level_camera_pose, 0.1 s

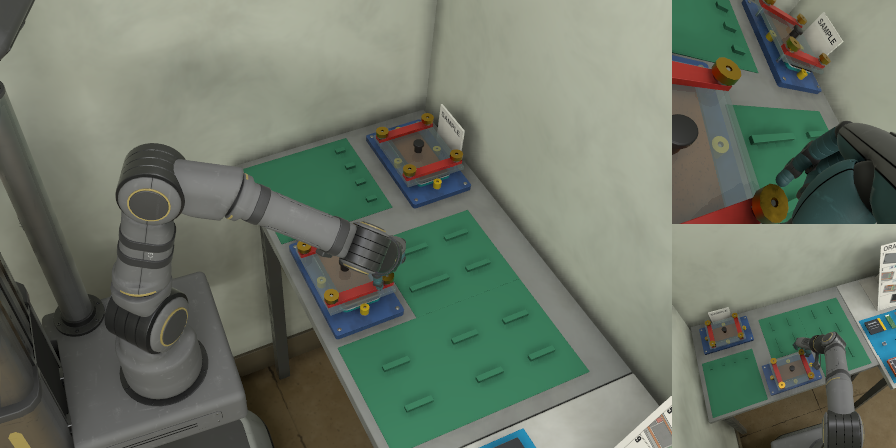R 86 1063 828, 0 100 0, 54 0 84, 23, tips 13 15 104, 13 63 105, 5 36 62. Base. Camera 1923, 0 75 66, 100 0 0
R522766457500600500554500584023t500500500i500500500m500500500 B500500500

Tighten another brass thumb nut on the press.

R521766457500600500554500584019t500503500i500497500
